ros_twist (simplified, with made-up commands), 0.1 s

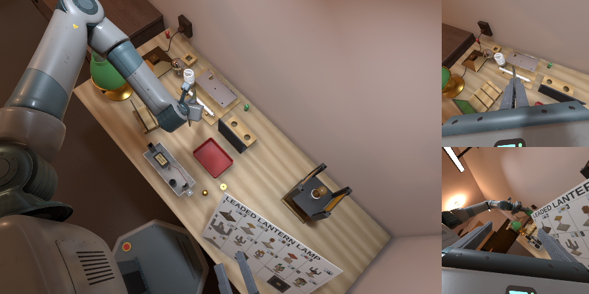R 366 -83 1094, 13 99 4, 51 -3 -86, 128. L 501 467 1012, 42 49 -77, 76 -66 0, 4. Base. Camera 334 -28 1927, 19 29 -94, 89 -46 3

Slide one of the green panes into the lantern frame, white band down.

right_twist: {linear: {x: 0.000, y: 0.000, z: 0.000}, angular: {x: 0.00, y: 0.00, z: 0.00}}
right_gripper: {position: 0.128}
left_twist: {linear: {x: 0.072, y: -0.159, z: 0.062}, angular: {x: 0.01, y: 0.00, z: -0.71}}
left_gripper: {position: 0.001}
cmd_vel: {linear: {x: 0.000, y: 0.000}, angular: {z: 0.00}}
